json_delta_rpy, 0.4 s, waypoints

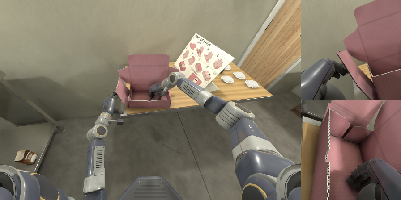R 627 -31 790, 1 1 -100, 49 87 1, 35, tips 14 21 125, 21 73 126, 4 70 126, -13 67 122, -27 69 109. L 547 186 834, 68 -27 -68, -73 -20 -65, 96, tips 16 12 123, 21 -102 125, 4 -107 125, -13 -107 121, -28 -104 102. Base. Head 0 49. Camera 109 1 1366, 66 0 -75, 0 -100 0

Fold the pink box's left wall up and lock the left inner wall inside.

{"right": {"position": {"x": -1.2, "y": -2.9, "z": -10.7}, "rotation": {"roll": -0.4, "pitch": 0.2, "yaw": 0.1}, "grip": 0.36, "thumb": {"thumb_x": 0.0, "thumb_y": -2.9, "thumb_z": 0.2}, "index": {"index_x": 0.0, "index_y": -5.4, "index_z": -0.8}, "middle": {"middle_x": -0.5, "middle_y": -2.0, "middle_z": -1.0}, "little": {"little_x": -0.1, "little_y": -0.2, "little_z": 0.0}}, "left": {"position": {"x": 12.5, "y": -42.6, "z": 17.8}, "rotation": {"roll": -8.4, "pitch": 7.4, "yaw": -0.1}, "thumb": {"thumb_x": 0.0, "thumb_y": 0.1, "thumb_z": 0.0}, "index": {"index_x": 1.1, "index_y": -7.1, "index_z": -2.6}, "middle": {"middle_x": 0.0, "middle_y": -0.6, "middle_z": 0.1}, "ring": {"ring_x": 0.1, "ring_y": 0.9, "ring_z": 0.1}, "little": {"little_x": 0.4, "little_y": -0.2, "little_z": -0.4}}, "base": {"forward": 0.0, "left": -0.1, "turn_left": 0.0}}
